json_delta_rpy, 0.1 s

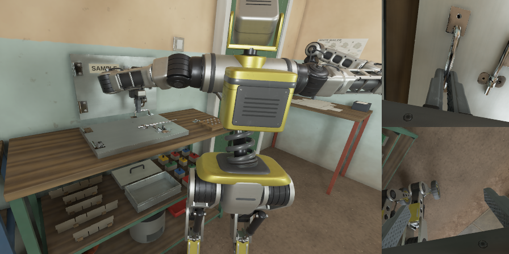R 292 -362 255, 0 0 -100, 0 -100 0, 110. L 448 463 90, 0 1 -100, -79 -62 0, 8. Base. Camera -603 198 415, 93 -4 -36, -2 -100 6

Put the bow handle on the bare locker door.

{"left": {"position": {"x": -0.6, "y": -0.9, "z": -6.1}, "rotation": {"roll": -0.2, "pitch": -0.1, "yaw": 0.2}, "grip": 0.00}}
